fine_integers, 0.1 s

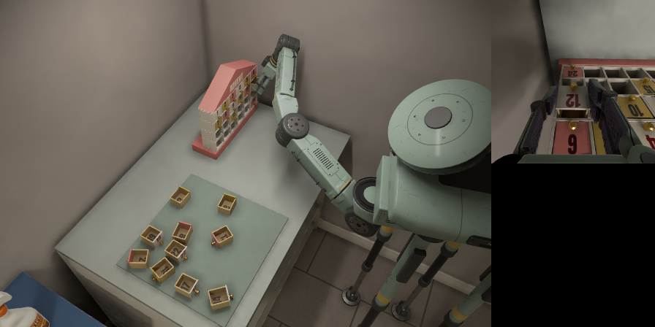R 701 -540 178, 41 -10 -91, 23 97 0, 49. Base. Camera 406 774 1255, 18 -62 -76, -97 -26 -1
70098,-53992,17790,3195,26885,-727,4887,0,0,0

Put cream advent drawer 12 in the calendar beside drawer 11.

70927,-54232,17740,3180,26823,-750,4012,-15,4,-1
